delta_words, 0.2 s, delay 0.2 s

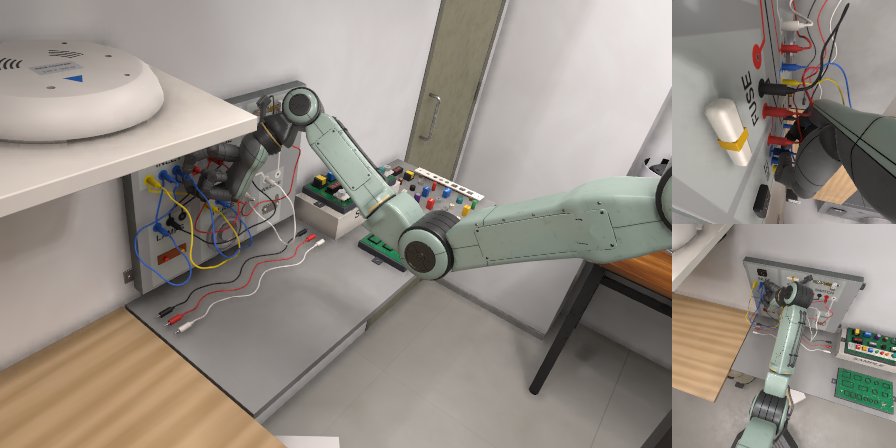R -227 501 852, -96 6 -29, 8 99 -7, 0, tips 20 44 128, 24 67 132, 8 54 76, -14 51 67. Base. Camera 790, 7 55 83, 99 -13 0

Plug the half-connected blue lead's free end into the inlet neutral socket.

R left 7 away 7 tipaway 0 open 1t506525485i505476483m500500500r500500500 B500500500
